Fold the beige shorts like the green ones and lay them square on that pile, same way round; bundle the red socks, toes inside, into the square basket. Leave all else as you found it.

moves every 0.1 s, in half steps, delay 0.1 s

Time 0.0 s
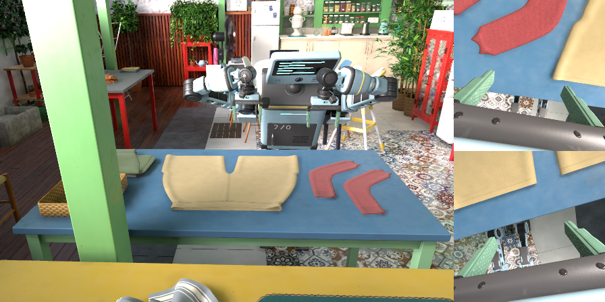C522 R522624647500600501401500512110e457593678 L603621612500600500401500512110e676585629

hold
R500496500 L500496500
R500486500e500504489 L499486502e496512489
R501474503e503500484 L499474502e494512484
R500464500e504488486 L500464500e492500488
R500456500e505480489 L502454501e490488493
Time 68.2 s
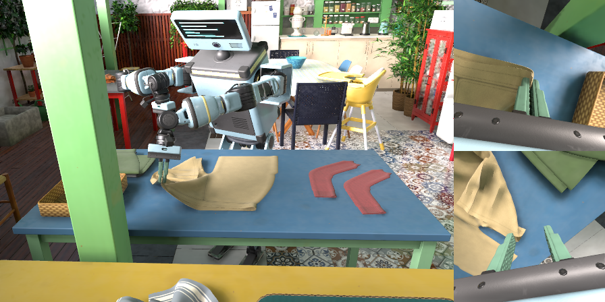C522 R434625612512599499433508573048e379580669 L439638520489592462401487497003e513579576

R527518457500528496500
R527520457500528496500
R529522458498530495500
R530522456496530494500
R528524455496528494500e521510476
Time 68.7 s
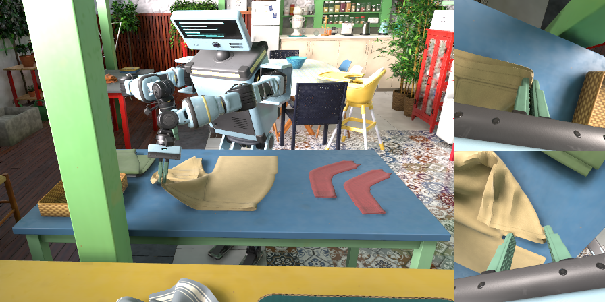C522 R441630602515599496453511588048e384583662 L439638520489592462401487497003e513579576

R530526456496528494500
R530526456494530493500
R530526456494530493500
R528528455496528494500
R530528456496528494500
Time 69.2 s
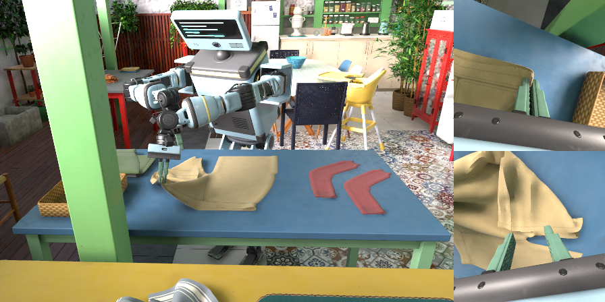C522 R449637590518598488480516597048e391587656 L439638520489592462401487497003e513579576

R529528458496528494500
R526526461496526494500
R521522468495520496500
R517516475497516497500
R512512483499512497500e513500490
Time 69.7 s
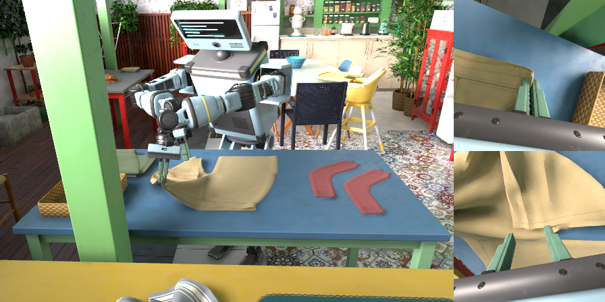C522 R456645578519596480506519598048e399593649 L439638520489592462401487497003e513579576

R507506490498506499500
R502502494498502499500
hold
hold
hold
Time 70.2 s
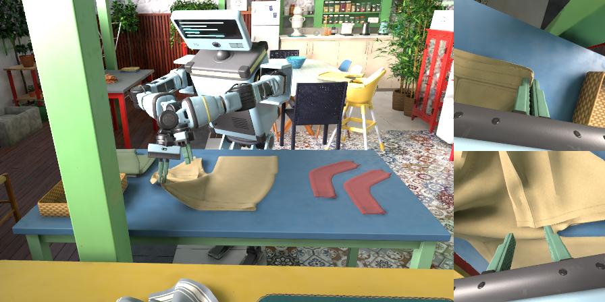C522 R458646576519596478511520597048e400593648 L439638521489592462401487497003e513579576

R501514498505498498500
R503530499511498494500
R503536499514496493500
R501534498514496493500
R502534496514496493500
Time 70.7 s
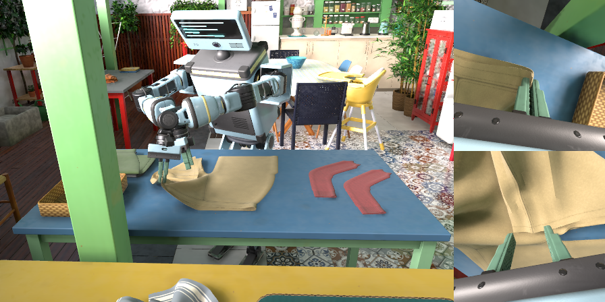C522 R458653576524596488509510599048e404597647 L439638520489592462401487497003e513579576

R502532496513496495500
R501520498508498497500
hold
hold
R500500500500500500500
hold
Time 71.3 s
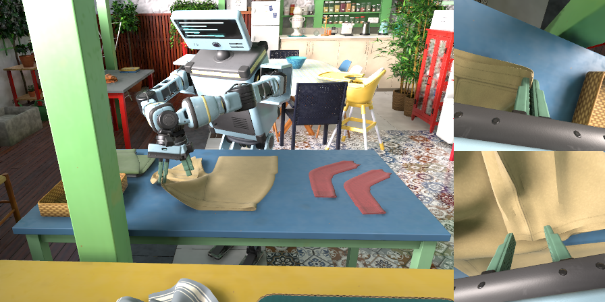C522 R458658575527596494507504600048e407600646 L439638521489592462401487497003e513579576

hold
R500504500
R500510500
R500512500
R502512501
R502512501
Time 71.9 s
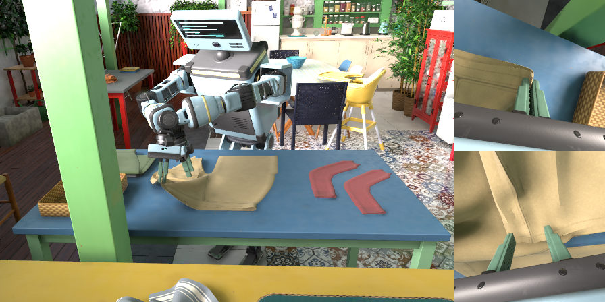C522 R458659575527596495507503600048e407600646 L439638520489592462401487497003e513579576

R500512500
R500510500
R500510500
R500510500
R500508500
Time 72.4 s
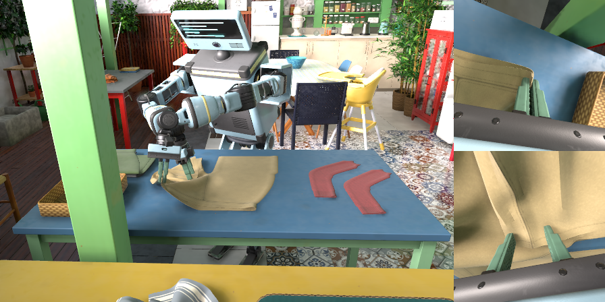C522 R459662575527596494507504600048e408602646 L439638520489592462401487497003e513579576

hold
hold
R500500500
hold
hold
hold
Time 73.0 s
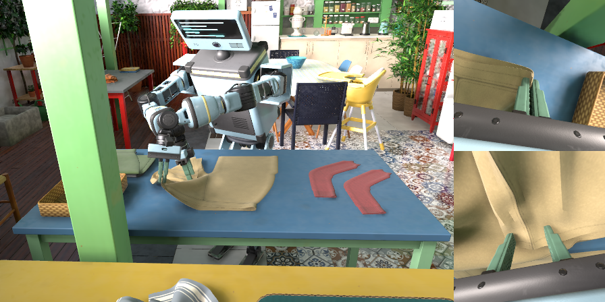C522 R459663575527596495507503600048e408602646 L439638521489592462401487497003e513579576

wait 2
R500502500500500500490
R500502500500500500490
R500500500500500500490
hold
R501500498500500500497
hold
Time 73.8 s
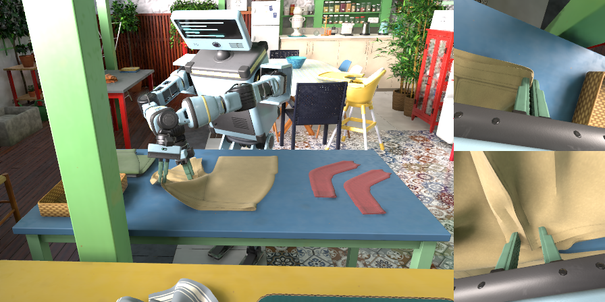C522 R459663575527596495507503600032e408602646 L439638521489592462401487497003e513579576

hold
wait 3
R500502500500500500490
R500502500500500500490
R500500500500500500490
R500500500
